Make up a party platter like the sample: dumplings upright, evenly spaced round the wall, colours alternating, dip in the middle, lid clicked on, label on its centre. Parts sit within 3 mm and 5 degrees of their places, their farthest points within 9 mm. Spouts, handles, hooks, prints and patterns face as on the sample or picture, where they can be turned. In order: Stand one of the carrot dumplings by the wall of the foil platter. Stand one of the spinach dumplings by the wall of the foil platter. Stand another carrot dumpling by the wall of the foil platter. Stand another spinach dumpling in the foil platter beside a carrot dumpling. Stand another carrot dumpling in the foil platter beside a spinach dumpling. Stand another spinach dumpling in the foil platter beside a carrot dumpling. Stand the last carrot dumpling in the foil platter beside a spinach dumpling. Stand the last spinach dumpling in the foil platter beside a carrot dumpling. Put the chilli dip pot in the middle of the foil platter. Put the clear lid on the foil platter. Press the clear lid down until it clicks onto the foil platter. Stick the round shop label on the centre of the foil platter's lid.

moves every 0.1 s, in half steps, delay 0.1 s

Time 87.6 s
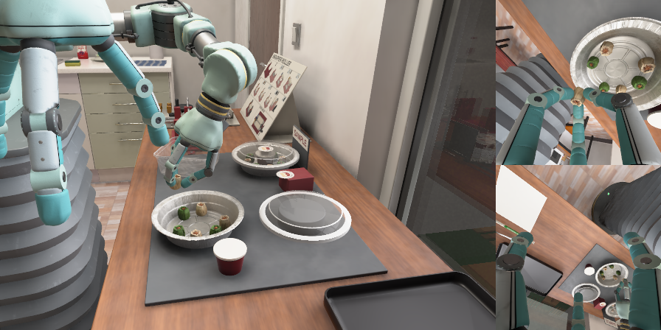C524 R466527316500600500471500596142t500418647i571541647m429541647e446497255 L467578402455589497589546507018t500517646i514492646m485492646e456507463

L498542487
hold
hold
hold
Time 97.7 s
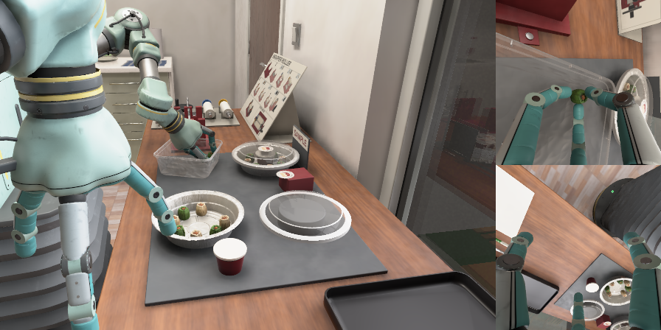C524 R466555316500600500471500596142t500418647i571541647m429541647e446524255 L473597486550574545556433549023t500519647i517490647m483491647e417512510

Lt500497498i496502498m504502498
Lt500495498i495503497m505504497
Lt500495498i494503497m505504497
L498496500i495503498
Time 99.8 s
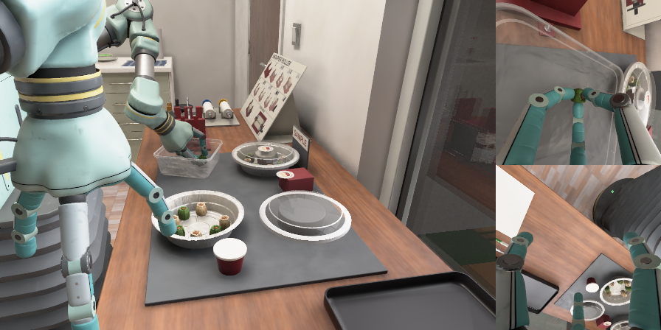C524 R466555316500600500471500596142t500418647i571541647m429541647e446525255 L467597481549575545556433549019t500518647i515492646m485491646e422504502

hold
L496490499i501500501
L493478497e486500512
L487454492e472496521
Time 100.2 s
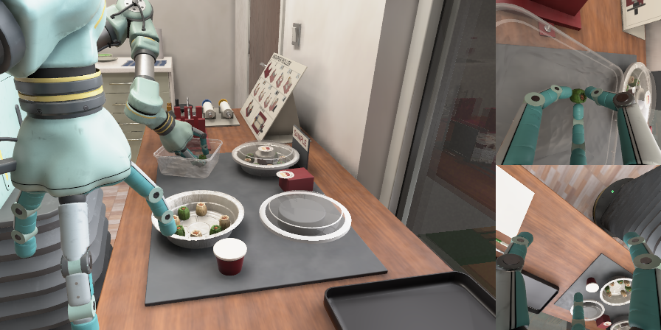C524 R466555316500600500471500596142t500418647i571541647m429541647e446525255 L467597481549575545556433549025t500520647i518490646m483490646e422504502

L482432488e458490527
L480422486503512505500e448484529
L484430489511530518500e444484528
L491448494518552534500e441488530
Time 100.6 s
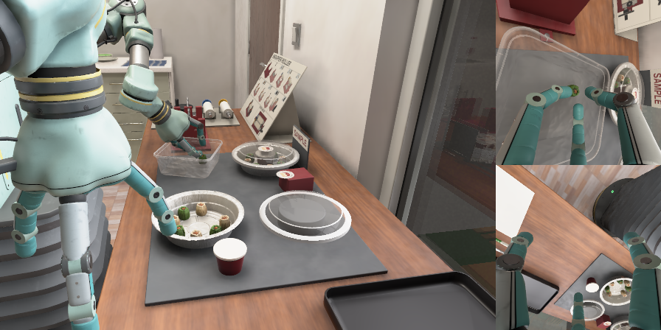C524 R466555316500600500471500596142t500418647i571541647m429541647e446524255 L465588479550575544557434548025t500520647i517490647m483490646e416502506

L504462503524566543500e450496525
L510474510526574548500e454504526
L510486512526578548500e465512522
L506494511524580545500e469520525
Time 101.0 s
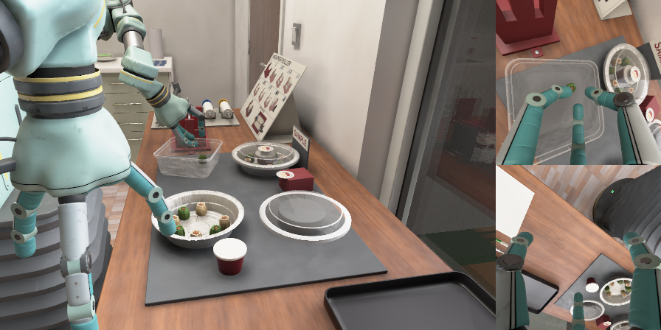C524 R466555316500600500471500596142t500418647i571541647m429541647e446525255 L465581479545582537585448512025t500520647i517490647m483490646e405501512

L502498509523580541500e473524523
L499498508520572536500e480522519
L497498506515558527500e488512510
L497496504511538518500
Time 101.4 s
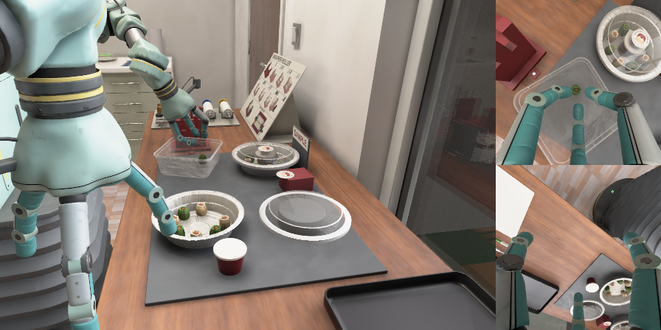C524 R466555316500600500471500596142t500418647i571541647m429541647e446525255 L465581480539587529591468472025t500520647i517490647m482490646e402504515

L498498502
hold
hold
hold
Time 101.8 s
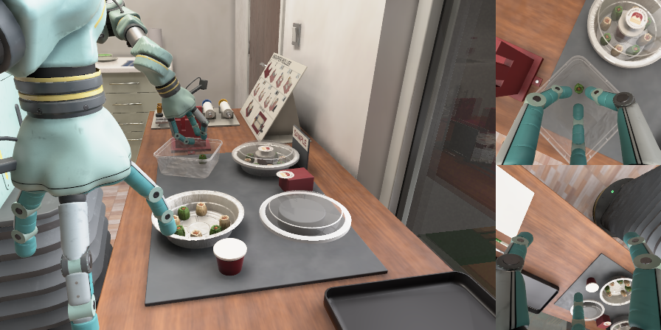C524 R466555316500600500471500596142t500418647i571541647m429541647e446524255 L465581481537589527587477456025t500520647i517490647m483490646e401504515

L498510502t500502500i502499499m498499500
L500522502
L504544503
L505558505i501499500
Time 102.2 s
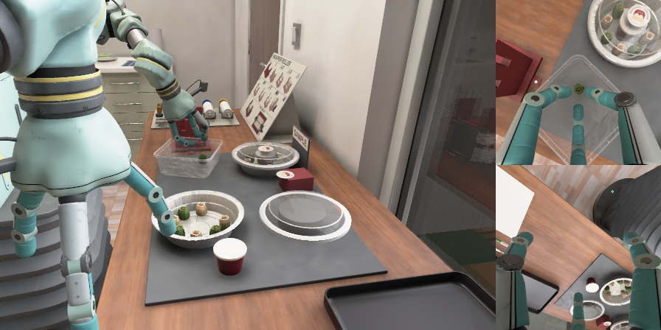C524 R466555316500600500471500596142t500418647i571541647m429541647e446524255 L465583481537589527587477456028t500522647i519490646m481489646e401504515

L507566505500502500500
L505564505
L503550505
L501534504
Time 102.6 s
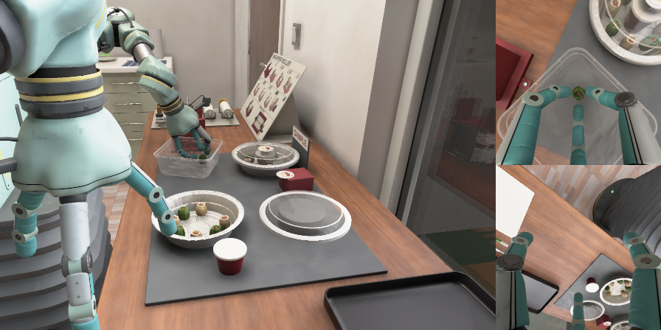C524 R466555316500600500471500596142t500418647i571541647m429541647e446524255 L467595482537589527586478455029t500522647i519489646m481489646e406512516

L500518502
hold
hold
hold
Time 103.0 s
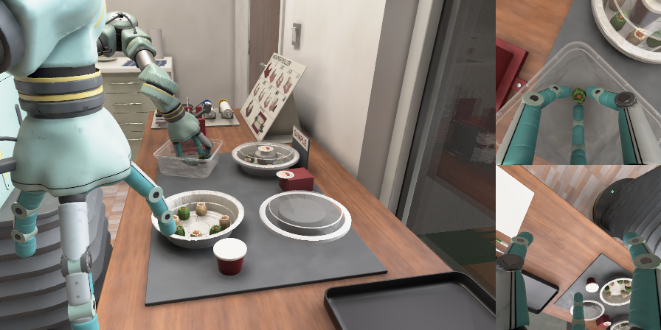C524 R466555316500600500471500596142t500418647i571541647m429541647e446524255 L467597482537589527586478455028t500522647i519489646m481489646e407514516

Lt500496500i497502501m502502501
Lt500495500m503502501
Li496502500m503502500
Lt500497499i496502498m503502499
L498496500t500496498i494503497m505503497
L496484499m505503498
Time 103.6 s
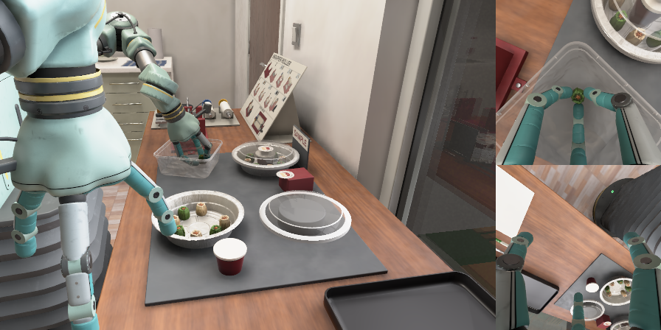C524 R466555316500600500471500596142t500418647i571541647m429541647e446524255 L467597482537589527586478455021t500518647i516491647m483491647e407514516

L494470499
L493452497
L489440494
L489430494e479456492
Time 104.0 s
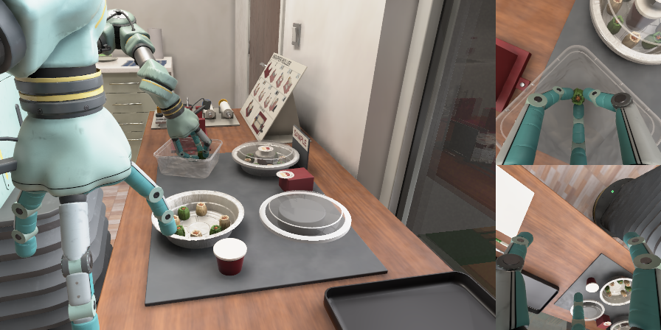C524 R466555316500600500471500596142t500418647i571541647m429541647e446524255 L467593481537589527586477455018t500517646i514491646m485492646e404510516

L490426490500498500500i497502499
L493418474
L499416451500496500500
L512434415500496500500
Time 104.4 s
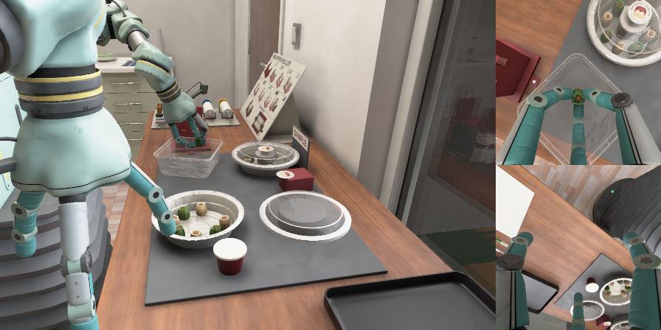C524 R465555316500600500471500596142t500418647i571541647m429541647e446525255 L465582480537589527587477456018t500517646i514491646m485492646e402504515

L524460384500494502500
L532482362500490502500e624460393
L536494352500488502500e631470378
L536498350500486500500e625478367
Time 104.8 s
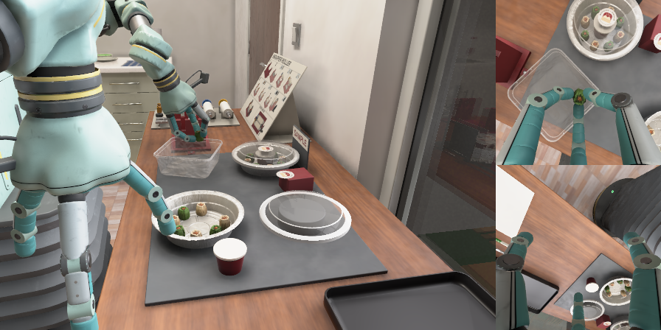C524 R465555316500600500471500596142t500418647i571541647m429541647e446524255 L469573463535589528588478458018t500517646i514491646m485492646e415496503

L534500350498484500500
R496496501 L534498350498484498500
L534498352498484498500
L536500352500488500500
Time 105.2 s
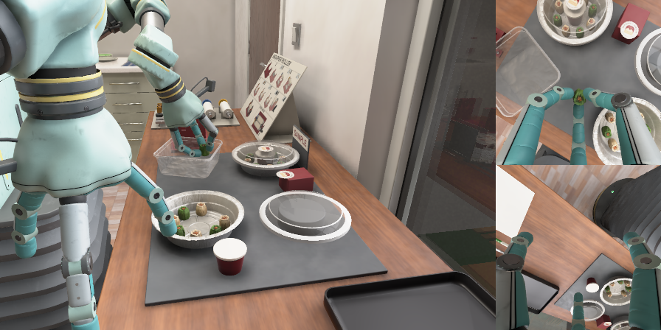C524 R466555316500600500471500596142t500418647i571541647m429541647e446524255 L475573437533589531592478467018t500517646i514491646m485492646e435493480

L535506358500492500500
L529532379500494500500
L519556410
L510564449
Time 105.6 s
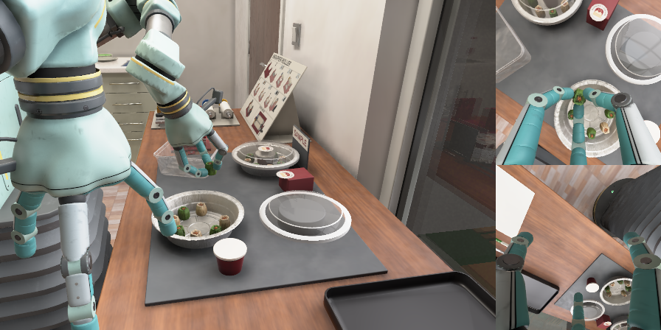C524 R466555316500600500471500596142t500418647i571541647m429541647e446524255 L482575413530589534594478472018t500517646i514492646m485492646e446495456

L504552478498498498500
L499530496
hold
hold
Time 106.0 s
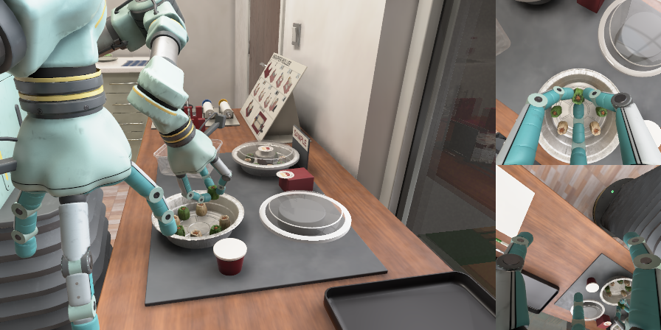C524 R466555316500600500471500596142t500418647i571541647m429541647e446524256 L483585407530589534594478474018t500517646i514492646m485492646e451502449

hold
L498498502
hold
hold
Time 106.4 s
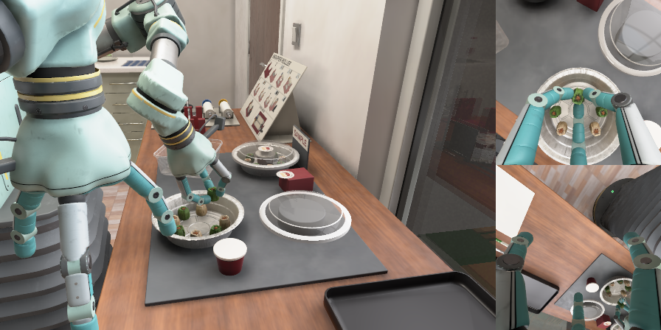C524 R466555316500600500471500596142t500418647i571541647m429541647e446524255 L483585406531589534594478474018t500517646i514492646m485492646e452502449

hold
L497498504
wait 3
L499510504
L503526505
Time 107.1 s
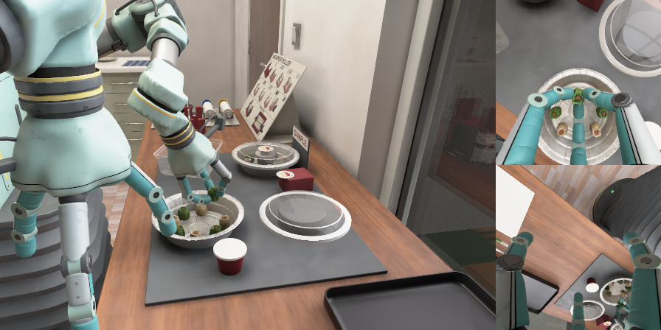C524 R466555316500600500471500596142t500418647i571541647m429541647e446524255 L483585407531589534594478474018t500517646i514492646m485492646e452502449

L505548507
L506560509
L504556509
L505542507
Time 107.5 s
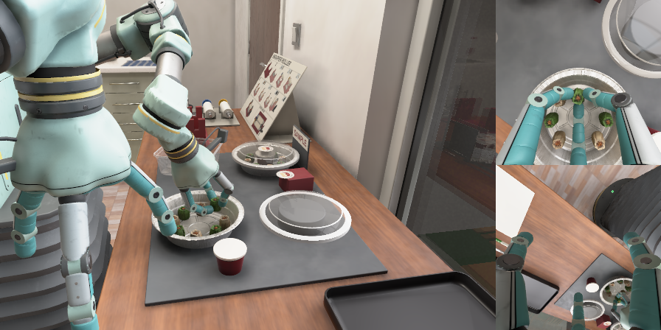C524 R466555316500600500471500596142t500418647i571541647m429541647e446524255 L485593408530589534594478474018t500517646i514492646m485492646e453507449

L501522504
hold
hold
hold
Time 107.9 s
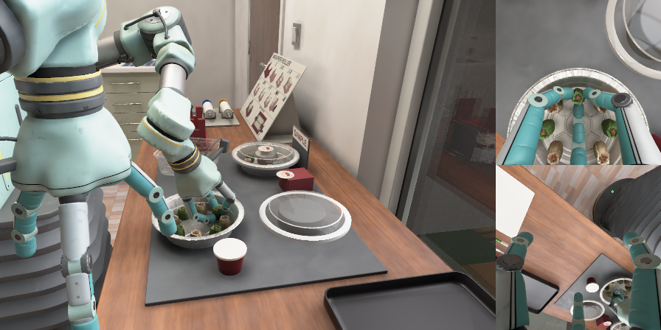C524 R466555316500600500471500596142t500418647i571541647m429541647e446524255 L485598408531589534594478474018t500517646i514492646m485492646e455511449

hold
Lt500499500i499501499m502500499
Lt500502500i501499500m499499500
Lt500504501i503498501m497498501
Li503498501
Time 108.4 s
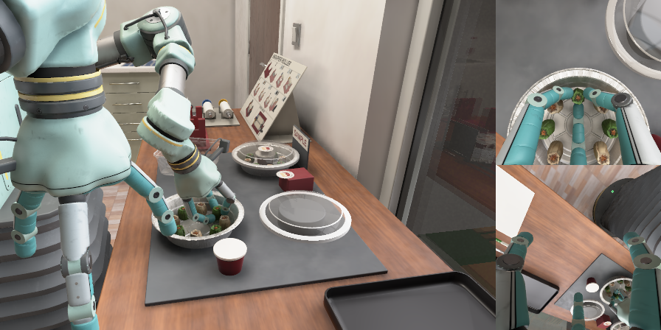C524 R466555316500600500471500596142t500418647i571541647m429541647e446524255 L485598408531589534594478474020t500518646i515491646m484491646e455511449

Li503499500
L498496502m499499500
L496484499i501500500
L493466497
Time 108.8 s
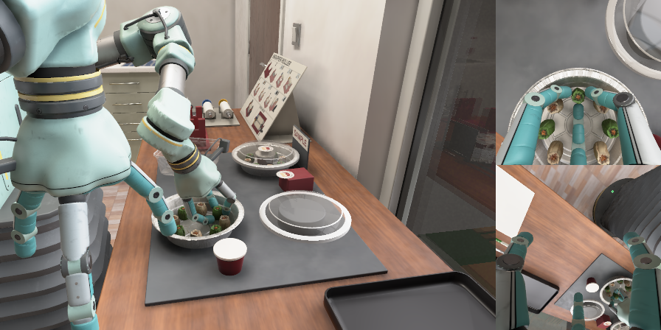C524 R466555316500600500471500596142t500418647i571541647m429541647e446524255 L485597408531589534594478474026t500520647i518490646m482490647e455511449

L488440490
L485420485500502500500
L484400479499506504500
L486392467498512510500
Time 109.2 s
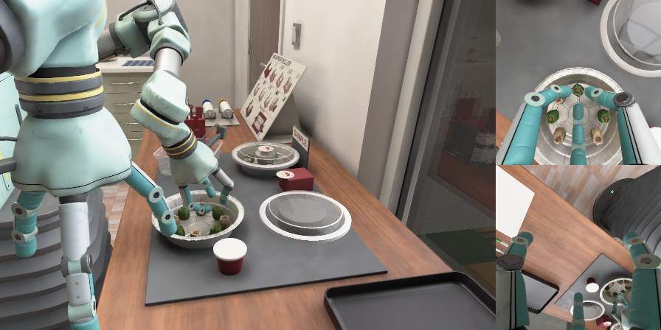C524 R466555316500600500471500596142t500418647i571541647m429541647e446524255 L484588406531589534594478474026t500520647i518490647m482489647e453505449

L504410438495518515500
L523438411494526521500
L532468406488542532500
L534484417482558541500
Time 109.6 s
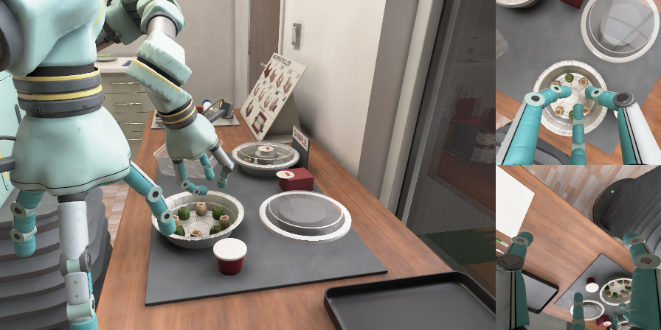C524 R465555316500600500471500596142t500418647i571541647m429541647e446524255 L485574395526593528592486463026t500520647i518490647m482489647e450497444

L531494433477570545500
L530498438474572542500
L532506425476562532500
L536514415479546523500
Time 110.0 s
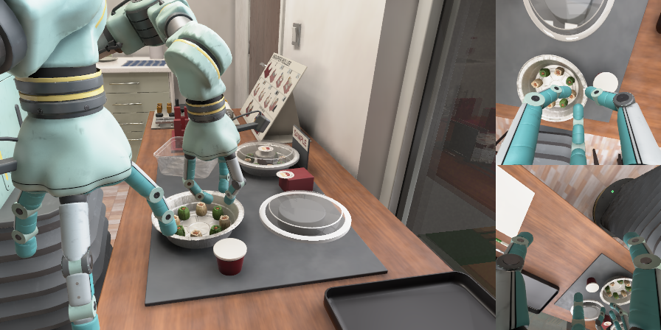C524 R466555316500600500471500596142t500418647i571541647m429541647e446524256 L490574382508599509573501432026t500520647i518490647m482489647e453503440

L528526428487530514500
L517530454493518507500
L505522483
L500510498496504499500
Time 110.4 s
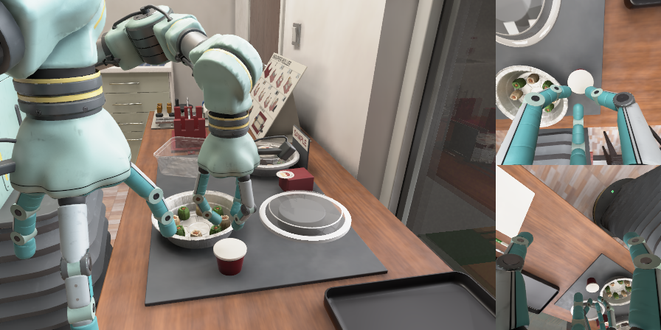C524 R466555316500600500471500596142t500418647i571541647m429541647e446524255 L495579371500600501560501420026t500520647i518490647m482489647e455512429

hold
hold
L496498499500500500500
hold
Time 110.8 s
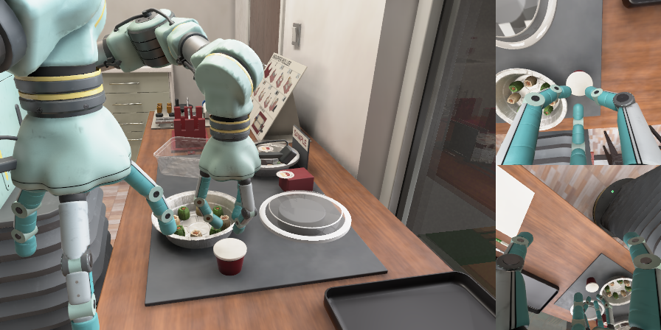C524 R466555316500600500471500596142t500418647i571541647m429541647e446524256 L495579371500600500559500420026t500520647i518490647m482489647e456512429

hold
Lt500508500i507496500m493496500
Lt500517500i514492500m486492500
Lt500523500i520488500m480489500
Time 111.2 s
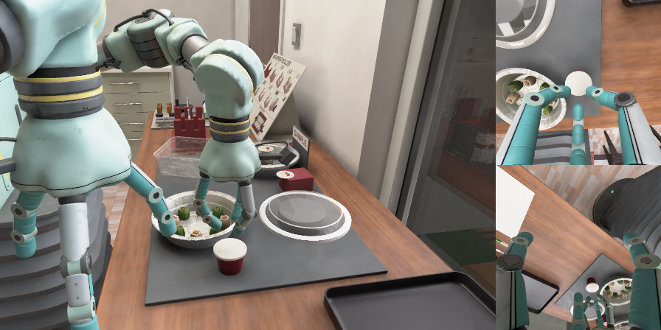C524 R466555316500600500471500596142t500418647i571541647m429541647e446524256 L495579371500600500559500420038t500527647i523487647m477487647e456512429

Lm484491500
hold
hold
hold
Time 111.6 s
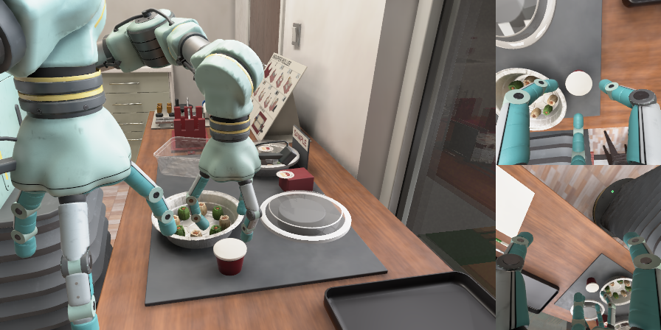C524 R466555316500600500471500596142t500418647i571541647m429541647e446524256 L495579371500600500559500420074t500545647i539477647m461478647e456512429

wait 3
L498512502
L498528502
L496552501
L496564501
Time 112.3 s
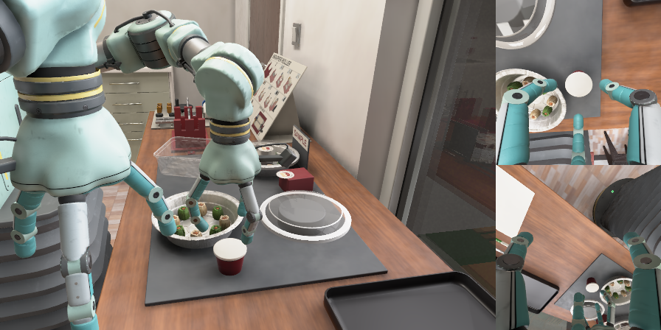C524 R466555316500600500471500596142t500418647i571541647m429541647e446524256 L495582371500600500559500420074t500545647i539477647m461478647e456515429

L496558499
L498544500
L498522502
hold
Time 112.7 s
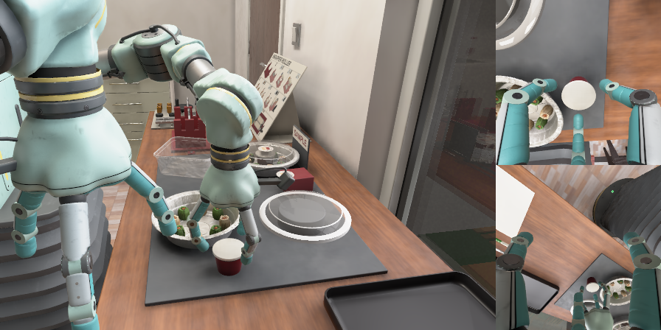C524 R466555316500600500471500596142t500418647i571541647m429541647e446524256 L495591370500600500559500420074t500545647i539477647m461478647e458519429

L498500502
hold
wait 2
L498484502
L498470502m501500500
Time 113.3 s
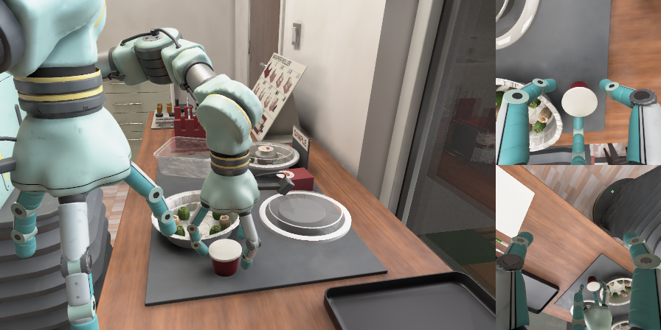C524 R466555316500600500471500596142t500418647i571541647m429541647e446524256 L495592370500600500559500420074t500545647i539477647m460477647e458520429

L498448502
L498434502
L495436503
L496446501
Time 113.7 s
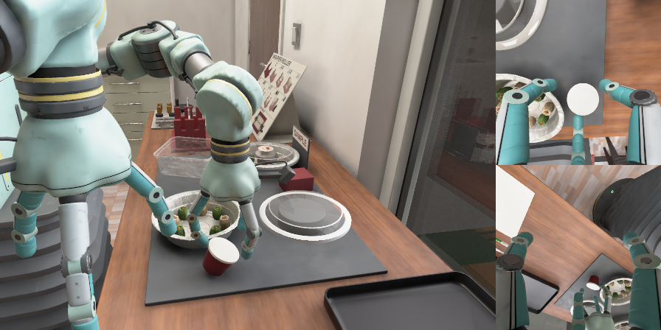C524 R466555316500600500471500596142t500418647i571541647m429541647e446524256 L495586370500600500559500420074t500545647i539477647m461477647e457516429

L496466501
hold
hold
hold
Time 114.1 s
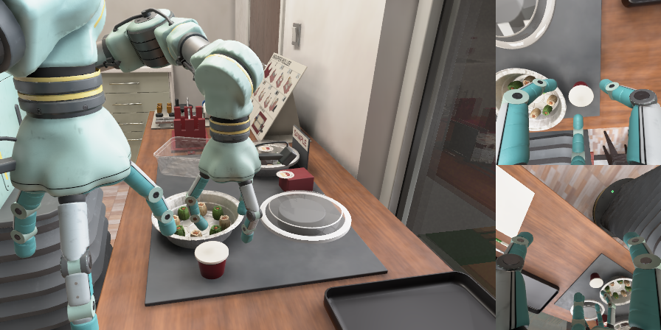C524 R466555316500600500471500596142t500418647i571541647m429541647e446524256 L495579370500600500559500420074t500545647i539477647m461477647e456512429

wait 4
L492498500500506500500
L484498497500512500500
L471498494500522500500
L461496491500528500500
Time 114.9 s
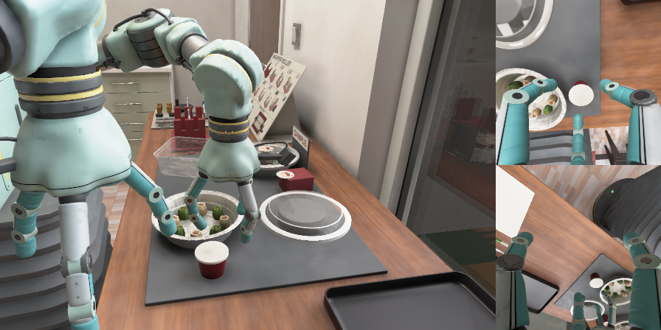C524 R466555316500600500471500596142t500418647i571541647m429541647e446524256 L494579370500600500557500418074t500545647i539477647m461477647e456512429

L461496491500528500500
L469496492500524500500
L480498496
hold
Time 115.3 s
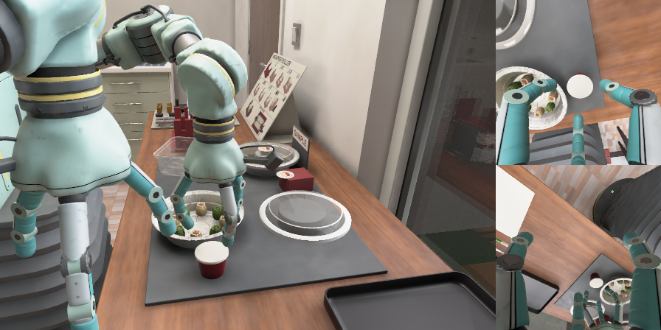C524 R466555316500600500471500596142t500418647i571541647m429541647e446524256 L489579368500600500544500410074t500545647i539477647m461477647e455510430

hold
L496498501
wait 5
L496498499
hold
hold
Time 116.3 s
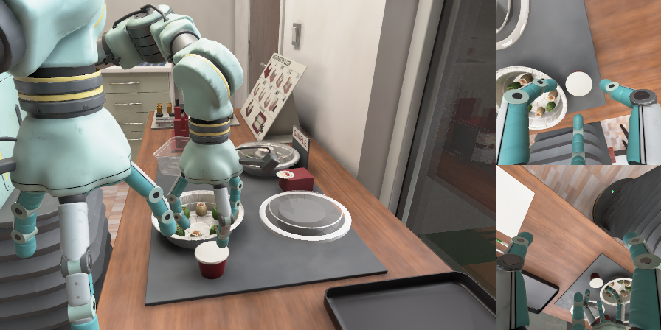C524 R466555316500600500471500596142t500418647i571541647m429541647e446524256 L488579368500600500542500409074t500545647i539477647m461477647e455510430

hold
hold
L498512502
L495528503
L495550503
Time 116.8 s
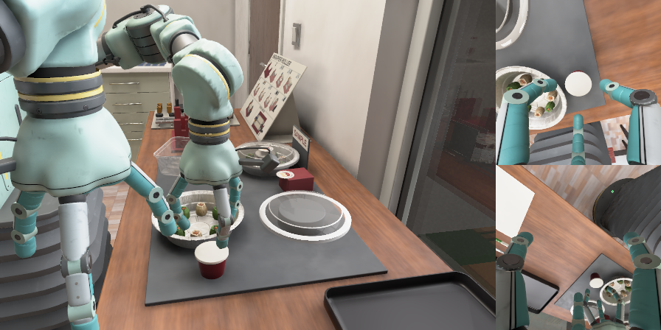C524 R466555316500600500471500596142t500418647i571541647m429541647e446524256 L488579368500600500542500409074t500545647i539477647m461477647e455510430

L495562503
L496558501
L496544501
L496524501
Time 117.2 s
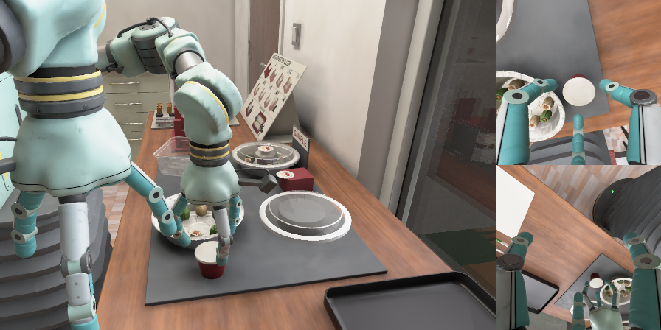C524 R466555316500600500471500596142t500418647i571541647m429541647e446524256 L487589368500600500542500409074t500545647i539477647m461477647e457516430

hold
hold
hold
Lt500495500i496502500m504502500
Lt500488500i490506500m510506500
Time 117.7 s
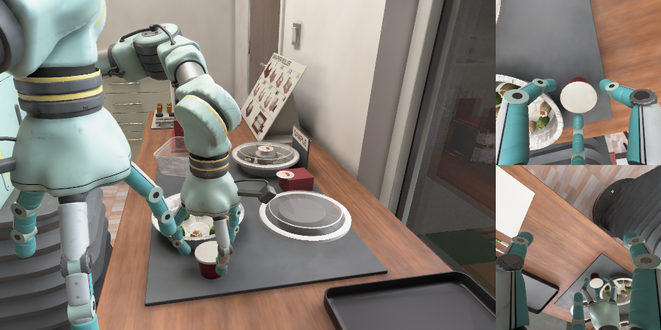C524 R466555316500600500471500596142t500418647i571541647m429541647e446524256 L487592368500600500542500409074t500545647i539477647m461477647e457518430

Lt500488500i490506500m510506500
Lt500496500i496502500m504503500
Lt500496499i495503499m505503499
Lt500494497i493504497m508505497
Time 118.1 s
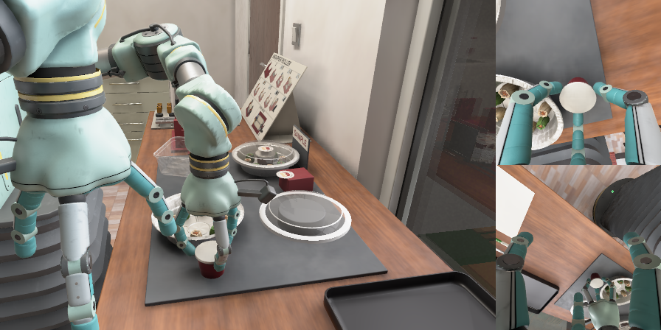C524 R466555316500600500471500596142t500418647i571541647m429541647e446524256 L487592368500600500542500409056t500535647i531482647m468481647e457518430

L498494502
L498484502t500492498i491505497m509506497
L498468502
L498446502i492505498
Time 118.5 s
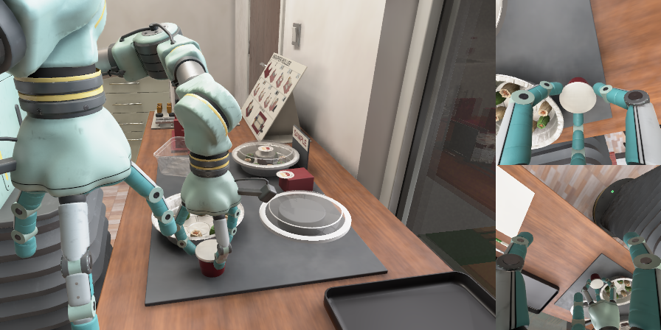C524 R466555316500600500471500596142t500418647i571541647m429541647e446524256 L487591368500600500542500409053t500534646i530483646m470482646e457518430

L496426501
L494412509
L490412522
L479432557e487460557
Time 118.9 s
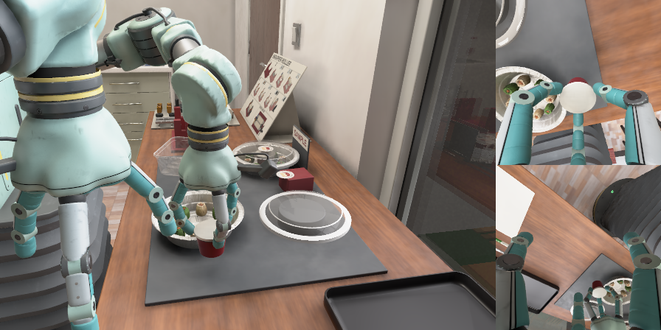C524 R466555316500600500471500596142t500418647i571541647m429541647e446524256 L487578369500600500542500409053t500534646i530483646m470482646e455509431

L467458591e490474594
L460482617
L458494624
L460512617
